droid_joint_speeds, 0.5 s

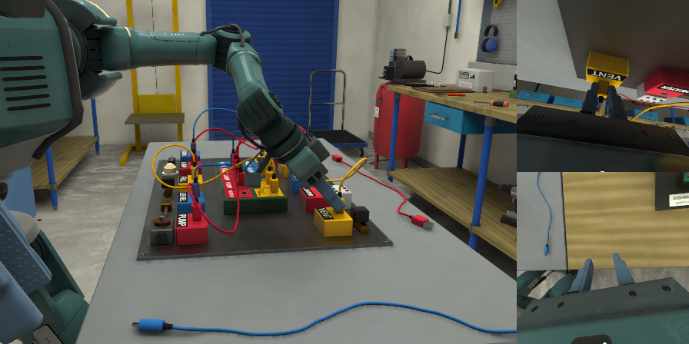R joints 145 109 -117 129 -86 96 0, 330 -401 203, 38 18 -91, 42 -91 0, 36. L joints 91 40 -110 113 -138 76 -80, 527 178 61, 62 17 -76, -25 97 1, 18. Torso joints 399. Base. Camera 486 -611 336, -12 95 -27, 99 12 0

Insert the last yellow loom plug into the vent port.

[0.00, 0.00, 0.00, 0.00, 0.00, 0.00, 0.00, 0.67, 0.00, 0.00, 0.00, -0.01, 0.01, -0.01, -0.01, 0.70, 0.001, 0.000, 0.000, 0.000]
